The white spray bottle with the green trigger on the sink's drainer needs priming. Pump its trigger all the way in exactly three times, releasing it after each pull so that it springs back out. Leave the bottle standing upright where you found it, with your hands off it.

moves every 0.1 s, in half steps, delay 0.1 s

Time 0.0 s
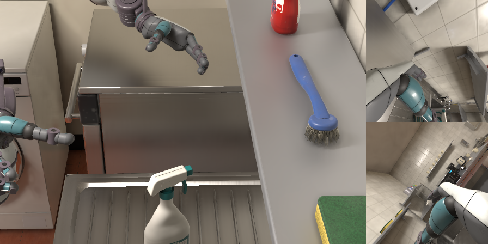C537 R440661452587497451451488414119t521486652i530630654m506630655e366775496 L498690586505500400408462496119t521513652i530370654m506370654e394660718

hold
Li499500500m500502500
Li497500500m500524498
Li494500500m500554482
R500500500 Li493500499m502567454
Lm503550448
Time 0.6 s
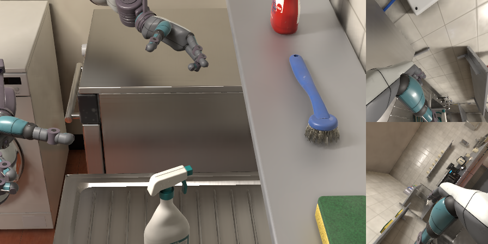C537 R440661452587497451451488414119t521486652i530630654m506630655e366775496 L498691586505500400408462496103t521514652i526371653m505410646e394660719

Lm502523462
Lm501506484
Lm500502492
Li499500500m500500494
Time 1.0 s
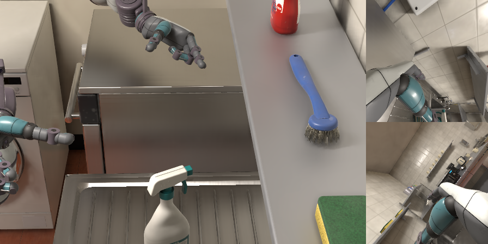C537 R440661452587497451451488414119t521486652i530630654m506630655e366775496 L498690586505500400408462496083t521514652i522375654m508446599e394660718

L496504485502498500500t500497501
L492508462504498501500i500503501
L485514433508496503500t500492502i500508502m500500497
L481520408511494504500t500499500i500499500m500500499
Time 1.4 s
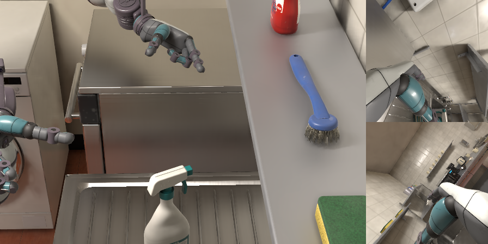C537 R440661453587497451451488414119t521486652i530630654m506630655e366775496 L497692581506502400408462494080t522511653i521376655m508446593e396658716

L479522395513492504500t500499500i500497499
L480524393513492504500m500500501e560416401
L479524395513492504500e554420396
L479524397513492504500e553424381
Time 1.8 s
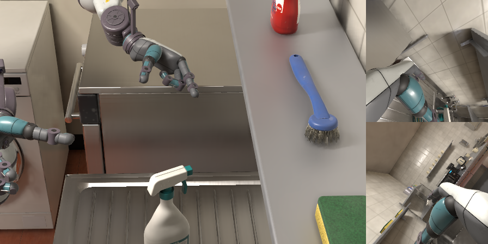C537 R440661452587497451451489414119t521486652i530630654m506630655e366775496 L493697559511511401410460485078t522509653i521375654m508446592e407641700

L481524395515492507500e546424374
L482526393515492507500e541434367
L484522392513492504500
L484530394513492504500
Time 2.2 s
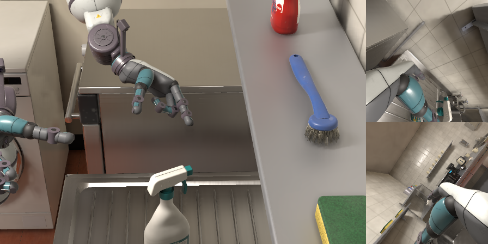C537 R440661452587497451451489414119t521486652i530630654m506630655e366775496 L490703537516521404413458476078t522509653i522375654m508446593e418627674

L490524395513492504500e523468364
L494526395513492504500e520484370
L497526408511492504500e512488382
L502520429510494504500
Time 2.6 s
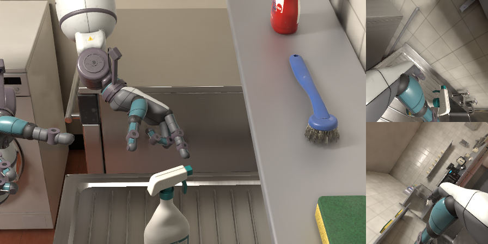C537 R440661452587497451451489414119t521486652i530630654m506630655e366775496 L488710514520530407415458468079t522509653i522375654m508446593e424620646

L503512460
L500504486502498500500
hold
hold
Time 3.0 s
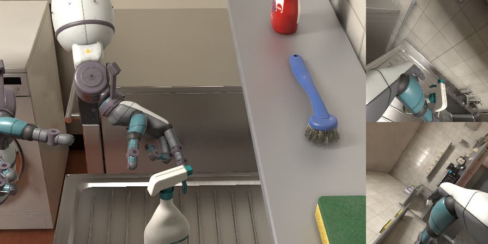C537 R440661452587497451451489414119t521486652i530630654m506630655e365775496 L489712507522534409417458464079t522509653i522375654m508446593e424619632

L501500496
L508502479
L515506462
L518510454
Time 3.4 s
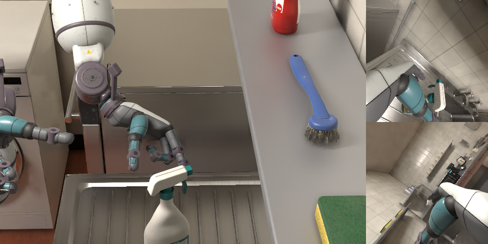C537 R440661452587497451451488414119t521486652i530630654m506630655e365775496 L490712504522534409417458464079t522509653i522375654m508446593e424619630

L516512452
L511510461e507522469
L506508475e509524483
L504504490e505514493
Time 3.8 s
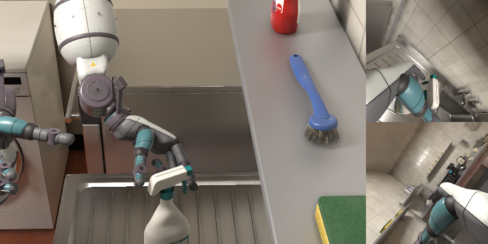C537 R440661452587497451451489414119t521486652i530630654m506630655e366775496 L493715495522534409417458464079t522509653i522375654m508446593e425622621

R500498502 Le502504502
L498498500
hold
hold
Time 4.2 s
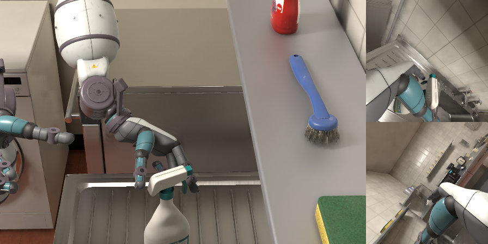C537 R440661453587497451451488414119t521486652i530630654m506630655e365775496 L493715494522534409417458464079t522509653i522375654m508446593e426624620

hold
Lt500495500i500506500
Lt500492500i500509500
Lt500489500i500511500
Lt500489500i500510500
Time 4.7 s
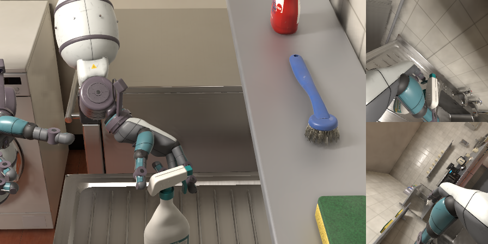C537 R440661452587497451451488414119t521486652i530630654m506630655e365775496 L493715494522534409417458464071t522505653i522381654m508446593e426624620

Lt500489500i500510500
Lt500489500i500501500
L500500500t500499500i500503500
Lt500491501i501513501m500500498
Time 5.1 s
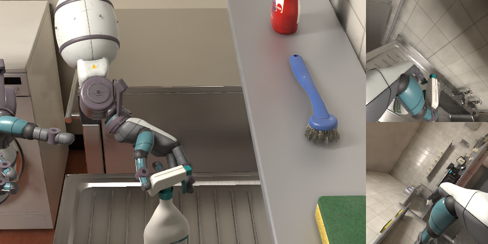C537 R440661452587497451451488414119t521486652i530630654m506630655e365775496 L494715494522534409417458464057t522494653i521388654m508446593e426624620

Lt500482500i502525500m500501496
Lt500473499i502530499
Lm501500496
Lt499473497i503526498m501500496
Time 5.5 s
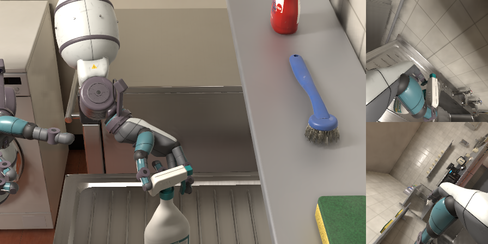C537 R440661452587497451451488414119t521486652i530630654m506630655e365775496 L494715494522534409417458464051t523491654i521394655m508446589e426624620

Lt498474496i504526497m500500496
Li504526497m500500496
Li504527497m500500496
hold
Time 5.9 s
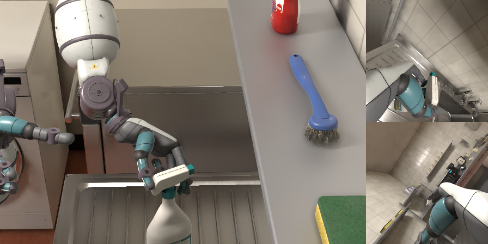C537 R440661452587497451451488414119t521486652i530630654m506630655e366775496 L494715494522534408417457464046t524487653i520396655m509446585e426624620

Lt498481498i503520498m500500498
Lt500494500i501507500m500500501
Lt501500500i500499500m500500502
Lt501501500
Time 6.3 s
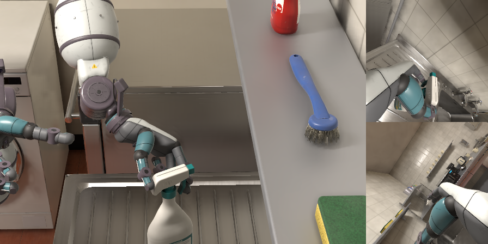C537 R440661452587497451451488414119t521486652i530630654m506630655e366775496 L494715494522534409417457464047t523488653i520395655m509446582e426624620

Li500502500
Lt501499500i499504500
Lt501500500i499503500
Lt501504500i499499500m500500503
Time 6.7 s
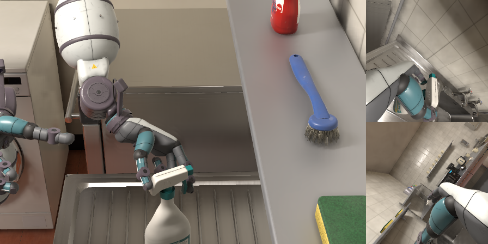C537 R440661452587497451451488414119t521486652i530630654m506630655e365775496 L494715494523534409417458464055t522492653i521389654m509446584e426624620

Lt501508500i500495500m500500506
Lt500512500i500491500m500500507
Lt499509500i501491500m500500505
Lt499504500m500499503
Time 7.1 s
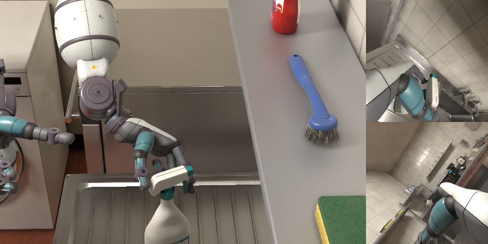C537 R440661452587497451451488414119t521486652i530630654m506630655e365775496 L494715494522534409417458464065t523500653i520383654m509446589e426624620

Lt500496500i501504500m500499502
Lt499492500i500509500
Lt500489500i500512500
Lt500489500i500511500
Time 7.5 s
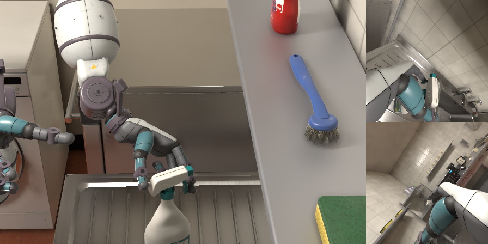C537 R440661452587497451451488414119t521486652i530630654m506630655e365775496 L494715494522534409417458464064t521499653i521384654m509445592e426624620

Lt500489500i500501500
Lt500499500i500503500
Lt500491501i501513501m500500498
Lt500482500i502526500m500501496
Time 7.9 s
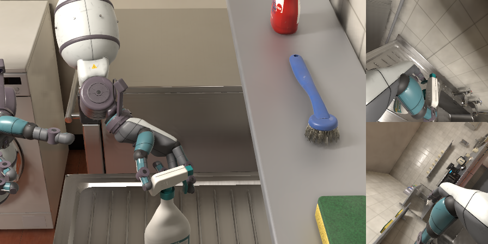C537 R440661452587497451451488414119t521486652i530630654m506630655e366775496 L494715494522534409417458464057t522493653i521386654m509445593e426624620

Lt501473498i503531499
Lm500500496
Lt500472497i503527498m500500496
Lt498473497i503527497m500500496
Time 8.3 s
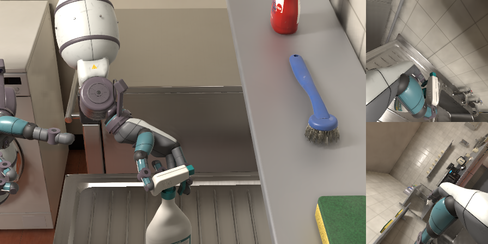C537 R440661452587497451451488414119t521486652i530630654m506630655e366775496 L493715494522534409417457464046t524487653i521395655m509446588e426624620

Li504527497m500500496
Lm500500496
hold
Lt499487499i502514499m500500499
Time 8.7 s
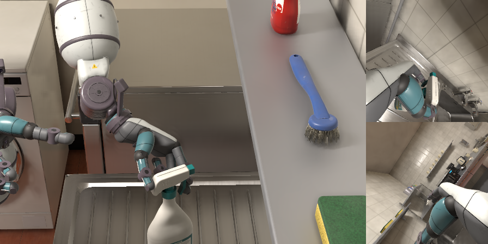C537 R440661452587497451451488414119t521486652i530630654m506630655e366775496 L494715494522534409417457464046t523487653i520395655m509446583e426624620

Lt501500500i499500500m500500502
Lt500501500
Li500501500
Lt502499500i500503500
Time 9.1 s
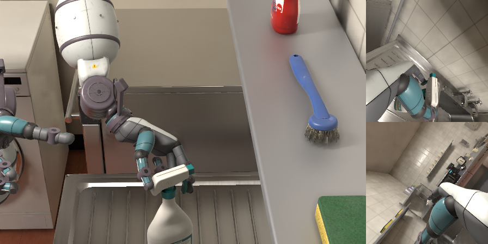C537 R440661452587497451451488414119t521486652i530630654m506630655e365775496 L494715494523534409417458464053t521491653i520389654m509446584e426624620

Lt502498500
Lt502501500i500501500m500500501
Lt501507500i500497501m500500504
Lt501511500i500493501m500500506
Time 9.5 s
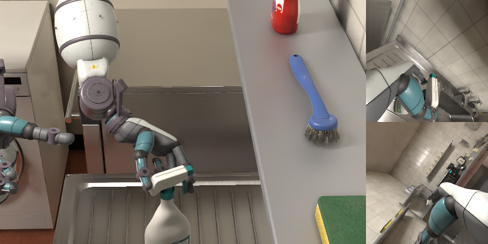C537 R440661452587497451451488414119t521486652i530630654m506630655e365775496 L494715494523534409417458464057t522494653i521387654m509446585e426624620

Lt499512500i500491500m500500506
Lt499506500i501493500m500500505
Li501499500
Lt499494500i500504500
Lt499491500i500509500
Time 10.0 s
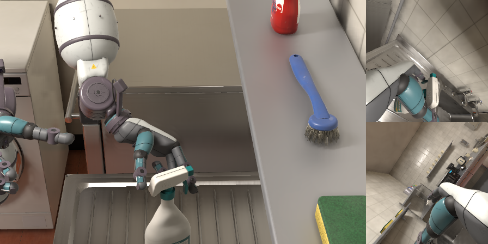C537 R440661452587497451451488414119t521486652i530630654m506630655e365775496 L493715494522534409417458464073t522505653i521377655m509446592e426624620

Lt500489500i500509500
Lt500489500i500510500
Lt500489500i500498500
Lt500501500i500499500
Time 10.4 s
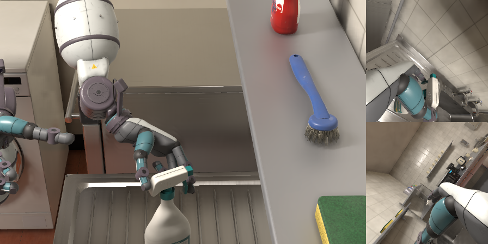C537 R440661452587497451451488414119t521486652i530630654m506630655e365775496 L494715494522534409417458464057t521494653i521387655m509446592e426624620

Lt500493500i501511501m500500499
Lt501484500i502524501m500500496
Lt501474498i502529499
Lt501474498i502526499m500500496
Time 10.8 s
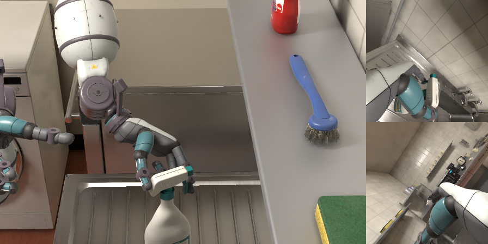C537 R440661452587497451451488414119t521486652i530630654m506630655e365775496 L494715494522534409417458464054t522492653i522388655m509446591e426624620

Lt500473497i502524498m500500496
Lt499473496i504525498m500500496
Lt498474496i504526497m500500496
Lm500500496
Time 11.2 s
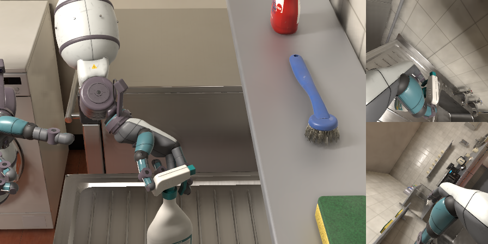C537 R440661452587497451451489414119t521486652i530630654m506630655e366775496 L493715494522534409417457464045t524485653i520393655m509446586e426624620

hold
Lt497476497i504527498m500500496
Lt498482498i503521499m500500498
Lt500494499i501507500m500500501
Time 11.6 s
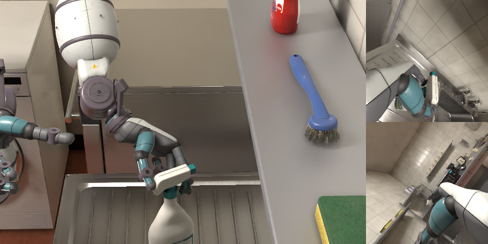C537 R440661452587497451451488414119t521486652i530630654m506630655e366775496 L494715494522534409417457464045t523485653i520393654m509446582e426624620

Lt501500500i500499500
Lt501500500
Lt501499500i499502500
Lt501499500i499504500
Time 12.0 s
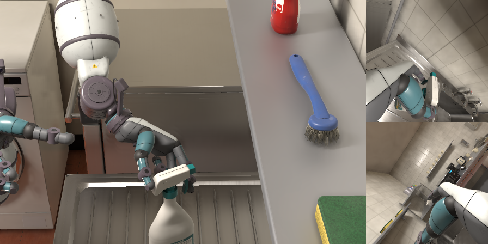C537 R440661452587497451451488414119t521486652i530630654m506630655e365775496 L494715494523534409417458464051t522488653i521387654m509446582e426624620

Lt502500500i499502500
Lt502506500i499499501m500500503
Lt502511500i500496501m500500507
Lt500516500i500493501m500500507
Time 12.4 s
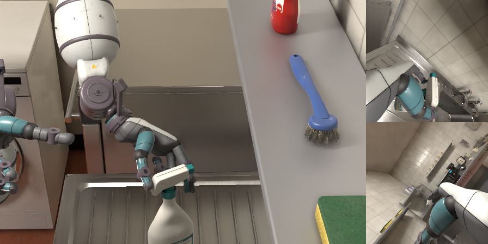C537 R440661452587497451451488414119t521486652i530630654m506630655e365775496 L494715494523534409416459464056t522492653i521384654m509446583e426624620

Lt499512500i501495501m500500506
Lt499505500i501495499m500500504
Lt499502500i501496498
L502500500t500504500i501492497e503506507
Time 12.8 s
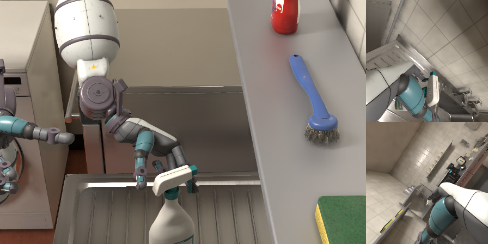C537 R440661452587497451451488414119t521486652i530630654m506630655e365775496 L494715494522534409417458464075t522506653i521376654m509446591e426624620

L504500501t500508499i501492497e506514511
L506500503t500506499i500497500m500500501e507516517
L507498505i500501501e506512515
Li499503502e504510511
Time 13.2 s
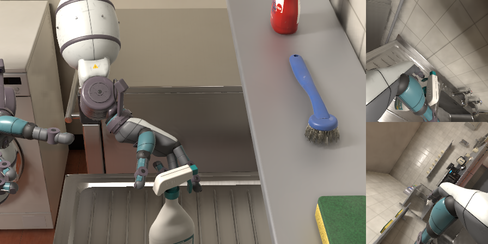C537 R440661452587497451451489414119t521486652i530630654m506630655e366774496 L494714494522534409417458464086t522513652i522367651m509446592e427626622

L502498500
hold
hold
hold
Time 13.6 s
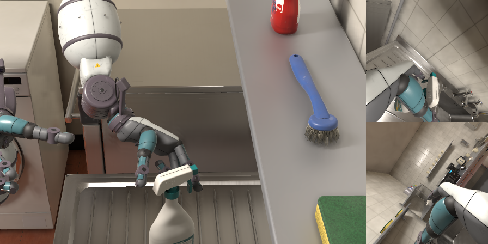C537 R440661452587497451451488414119t521486652i530630654m506630655e365775496 L495715495522534409417458464084t522514652i522372653m509446593e428627623

hold
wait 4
L500500502
L499494516
L500488535
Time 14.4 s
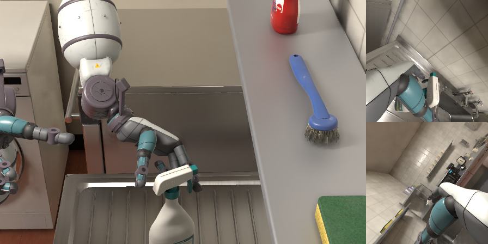C537 R440661452587497451451489414119t521486652i530630654m506630655e366775496 L495715495522534409417458464084t522514652i522372653m509446593e428627623

L492478559
L480472580
L471466588e481466586
L465468587e479472590
